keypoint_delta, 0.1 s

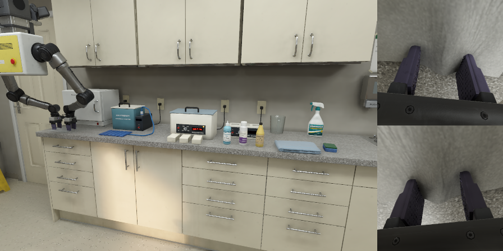R -1039 444 1911, 0 100 0, 23 0 97, 48. L -1190 444 1947, 1 100 0, -24 0 -97, 48. Base. Camera 459, 0 21 98, 100 0 0

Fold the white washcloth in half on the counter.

R500506497504500510499500491 L499506498500500509496500490 B500500500
